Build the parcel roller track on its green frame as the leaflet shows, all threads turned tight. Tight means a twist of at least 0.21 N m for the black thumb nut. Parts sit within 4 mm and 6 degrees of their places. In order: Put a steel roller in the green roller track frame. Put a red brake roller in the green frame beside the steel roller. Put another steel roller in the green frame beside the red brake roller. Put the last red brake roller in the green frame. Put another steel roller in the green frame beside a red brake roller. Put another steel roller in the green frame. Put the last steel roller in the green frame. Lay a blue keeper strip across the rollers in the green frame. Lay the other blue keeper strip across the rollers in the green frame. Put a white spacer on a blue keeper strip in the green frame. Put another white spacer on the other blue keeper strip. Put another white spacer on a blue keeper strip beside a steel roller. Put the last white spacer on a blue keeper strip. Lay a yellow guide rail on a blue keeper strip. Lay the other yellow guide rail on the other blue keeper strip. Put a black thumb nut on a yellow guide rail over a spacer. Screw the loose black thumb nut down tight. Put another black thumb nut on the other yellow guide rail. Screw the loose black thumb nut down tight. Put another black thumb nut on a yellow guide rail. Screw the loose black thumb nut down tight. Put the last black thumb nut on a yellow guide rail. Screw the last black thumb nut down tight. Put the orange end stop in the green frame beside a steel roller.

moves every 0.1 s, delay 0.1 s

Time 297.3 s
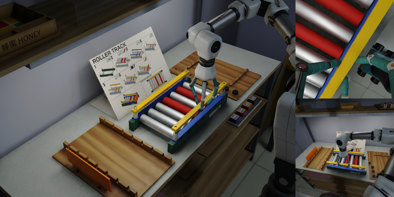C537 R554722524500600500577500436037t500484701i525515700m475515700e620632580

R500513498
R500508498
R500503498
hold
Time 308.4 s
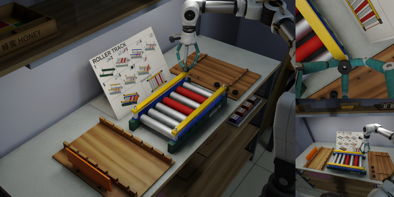C537 R544721595500600500535500594024t500482699i516509698m485510698e633647588

R500499498501572501500
R500499498500572501500e500497500
R500499499500572500500
R500499499500573500500i488493497m510490496
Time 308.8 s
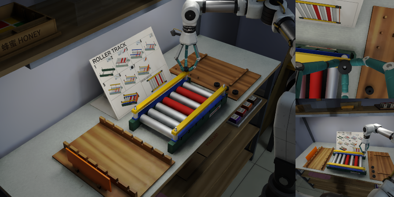C537 R544721594500600500593500537024t500482699i516509698m485510698e633646587

R500499499500573500500
R500499499500573501500
R500499498500573500500e499494499
R500499498500573500500
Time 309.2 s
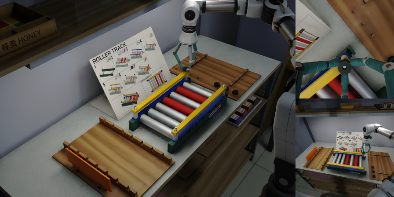C537 R544721594500600500589500455024t500482699i516509699m485509698e633645587

R500499498501572500500
R500499499501572500500
R500499499500572500500
R500499499500573501500e499494498
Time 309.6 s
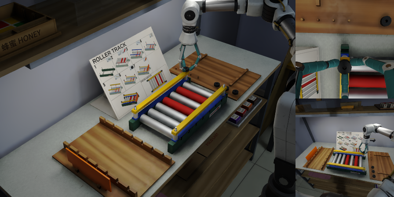C537 R544721594500600501527500404024t500482699i516509699m485509698e633642587

R500499499500573501500
R500499499500573500500
R500499499500572500500
R500499499500572500500
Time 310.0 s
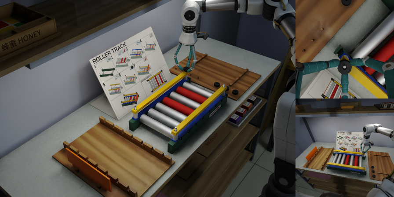C537 R544721594500600500446500416024t500482699i516509699m485509698e632640586

R500499498500573500500
R500499498500569500500i488494496m509489496e499494498
R500499499501550500500
hold
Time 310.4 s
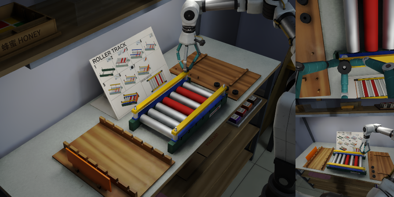C537 R544721594500600500402500482024t500482699i516509699m484509698e632638585

hold
R501499499
Rt500509498i489493496m510491496
hold
R501499499500497500500t500505499i494496498m505495498
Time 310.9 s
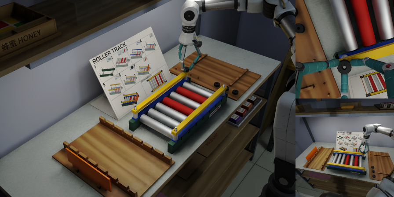C537 R544721594501600501400501496024t500482699i516509699m484508699e632637585

R501499499500492500500t500500499i499500500m500499500
R501499499500477500500t500499500i501500500m499500500
R500499499500455500500t500498500i501500500m499501500
R500499498500437500500t500498500i502500500m498501500
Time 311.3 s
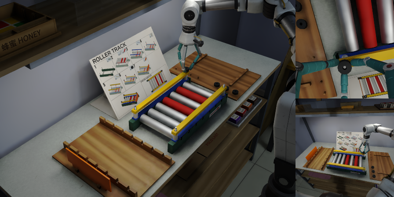C537 R544721595500600501402501481027t500480699i517511699m482509699e632637585

R500499498500428500500t500497500i502501500m498502500
R500499498500425500500i502501500e501507502
R500499498500423499500t500498500i502501500m498501500
R500499498500423499500i502501500m498501500
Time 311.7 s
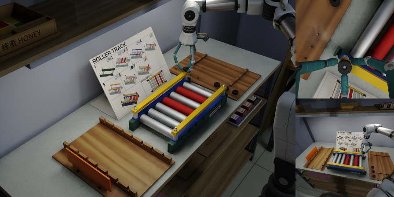C537 R544722594500600500447500416032t500477699i519512699m480511699e633640586

R500498498500423500500
R500498499500423500500
R501498499500423500500t500499500e501506502
R500499499501423500500m500501500
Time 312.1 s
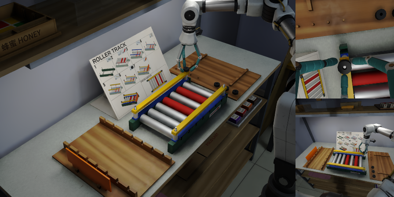C537 R544721594500600500533500405036t500476699i521512699m479512699e633642587

R500499499500423500500
R500499498500423500500
R500498498500423500500
R501499498500423500500e501504501
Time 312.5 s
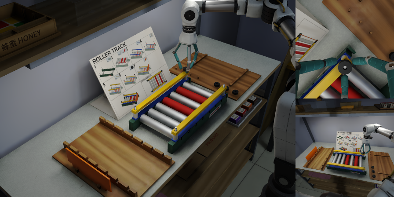C537 R544721594500600500594500466036t500475699i521512699m479512699e633644587

R500498499501423500500
R500498499500423500500
R500499498500423500500
R500499499500423499500
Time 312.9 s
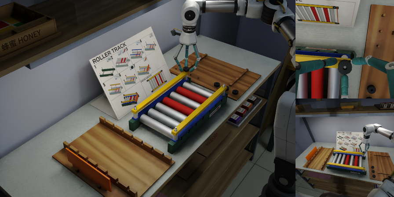C537 R544721594500600500585500552036t500475699i521512699m479512699e633645587

R501499499501423499500
R500498498500423500500e499505501
R500499498500424500500
R500499499500424500500
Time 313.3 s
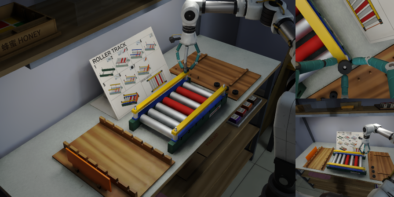C537 R544721594500600500513500599036t500475699i521512699m479512699e633647588

R500498499500423500500
R501498498500423499500e499503500
R501499498500423499500
R500498498500436499500
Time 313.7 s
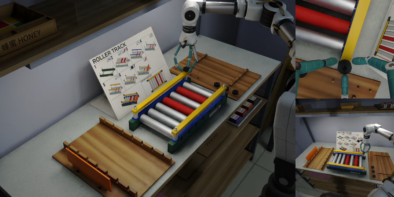C537 R544721595500600500431500573036t500475699i521512699m479512699e633649588

R500500498500460500500
hold
hold
hold
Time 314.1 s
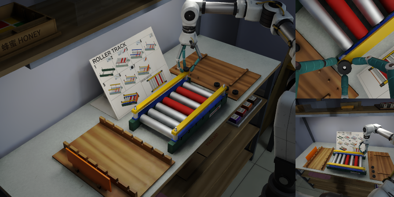C537 R544722594500600500406500535036t500475699i521512699m479512699e633649588

hold
R500498499500502500500t500501500i498499500m501499500
R500497499500503500500t500504500i497498500m503498500
R500497499500506500500
R500498498500512500500t500504501i497498501m503498501
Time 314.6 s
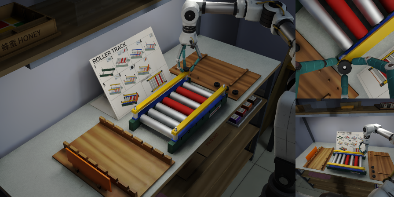C537 R544721595500600500407500536033t500477699i519511699m480512699e633649588

R500498498500531500500t500503501m503498501
R500499498500552500500t500503499i496497499m504498499
R500499498500568500500t500506497i491495496m508495496e499498500
R500499499500575500500i491497497m507495497
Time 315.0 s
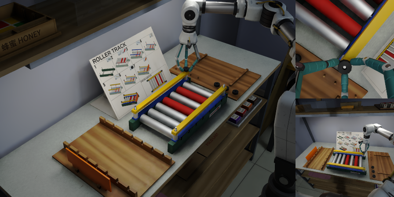C537 R544721594500600500422500562026t500480700i517509700m483510700e633649588

R501498499500577500500i491498497m506494497
R501498499500577500500m507494497e502494499
R501498498500577500500i491498497m507494497
R501498498500577500500t500505499
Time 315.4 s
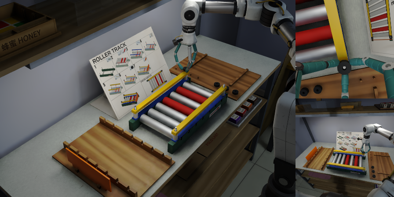C537 R544721595500600500497500600025t500481698i516508699m484510699e633648588

R501498498500578500500t500506498i489497496m508493497
R501498498501578500500t500507498i487496496m509491496
R501498498501578500500m510491496e501495499
R500498498500577500500
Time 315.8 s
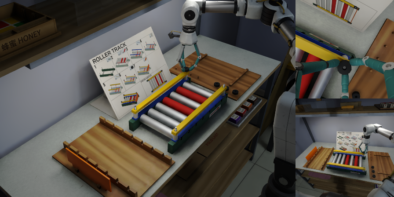C537 R544722595500600500576500565024t500482698i516508699m484510698e633646588

R500498498500577500500
R500498498500577500500i487497496
R500498498500577500500
R500498497500577500500e500494499
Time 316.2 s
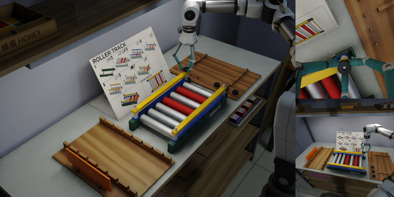C537 R544722595500600500598500481024t500482698i516509699m484510698e633645587

R500498498500578500500
R499498498500578500500
R499498498500578500500t500505499i489498497m508493497
R499498498500577500500t500504499i490498497m506493497
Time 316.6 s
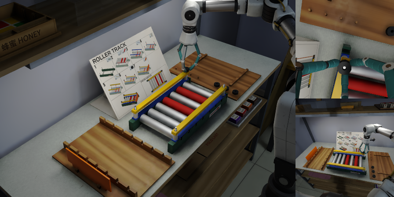C537 R544722595500600500546500411024t500482698i516509699m484510698e633642587

R499498498500577500500t500505499i489497497m508492497e499494498
R499498498500577500500t500506498i488496496m510492496
R499498499500577500500t500507498i487496496m510492496
R499498499500577500500
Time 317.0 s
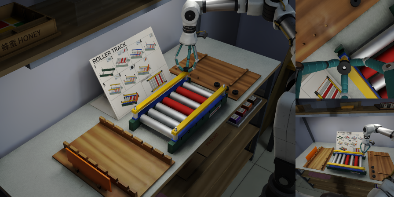C537 R544722594500600500460500408024t500481698i516509699m484509699e633640586

R500498499500578500500e497494498
R500498499500574500500
R500498499501553500500
hold
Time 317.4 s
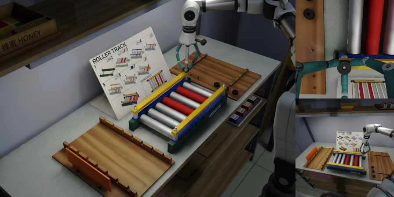C537 R544722594500600500404500473024t500481698i516509699m484509698e632638585

R500498499500510500500t500505499i489498497m508493497
Rt500503500i492499498m506494498
Rt500505499i490498497m508493497
Rt500504499i493498498m506495498
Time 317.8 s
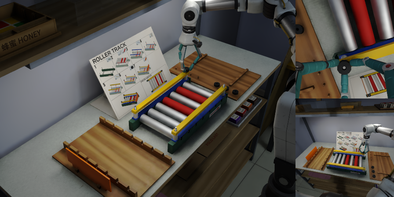C537 R544722594500600500400500498024t500481699i515510699m484509699e632637585

Ri495496498
hold
R502499499i495495498
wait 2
R501498499500495500500i496496498m505496498
R501498499500486500500t500501500i498498500m502498500
R501499499500465500500t500499500i501500500m499500500
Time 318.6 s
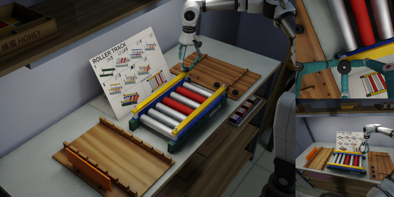C537 R544722594500600500400500497025t500481699i514511699m484509699e632637585

R501499499501445500500t500498500i501500500m499501500
R501499499501431500500t500498500i502500500m498501500e500507502
R500498499501425500500t500498500i502500500m498502500
R500498498500423500500t500498500
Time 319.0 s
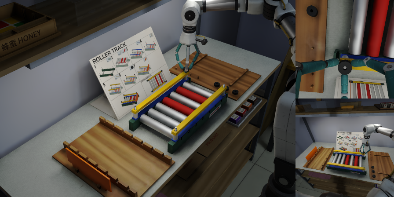C537 R544722595500600500415500447029t500479699i516512699m482510699e633639586

R500499498500423500500
R500499499500423500500i502501500e500508502
R500499499501423500500t500499500i502500500m499501500
R501498498501423500500i503500500
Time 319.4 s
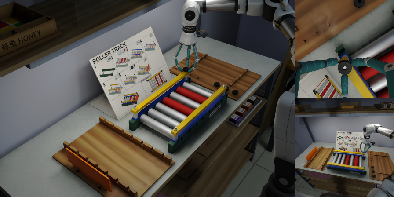C537 R544722595500600500487500401033t500477699i518513699m480511699e633642586

R500499498500423500500m499501500
R500499499500423500500t500499500e501506501
R500499499500423500500
R501498498501423500500
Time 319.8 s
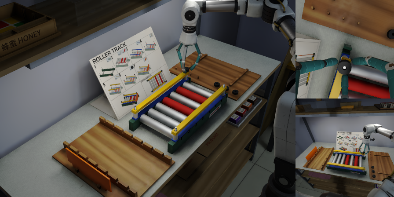C537 R544722595500600500569500428036t500476699i521513699m479512699e633644587

R501498498501423500500
R500498499500423500500
R500499499500423500500
R500499498500423500500e499504501
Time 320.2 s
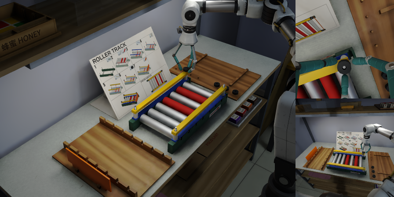C537 R544722595500600500600500509036t500475699i521513699m479512699e633645587

R500499498500423500500
R500498498500423500500
R500498499500423500500
R501499499500423500500
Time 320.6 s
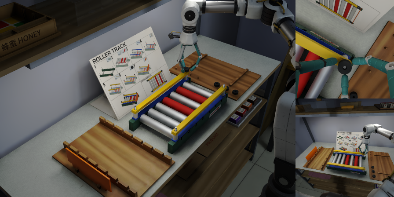C537 R544722594500600500555500583036t500475699i521513699m479512699e633647588

R500498499500423500500e499506501
R500499498500423500500
R500499498500423500500
R500499498500423500500e500503500
